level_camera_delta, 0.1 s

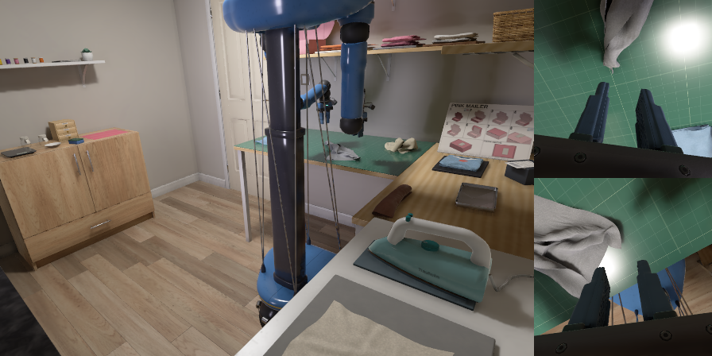R 469 418 1683, 7 100 7, 47 3 -88, 32. L 352 412 2039, 3 100 5, -92 5 -39, 32. Base. Camera 1380, -2 36 93, 100 6 0

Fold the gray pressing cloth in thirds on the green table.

R502502500501511501500 L499502483501518502500 B500500500
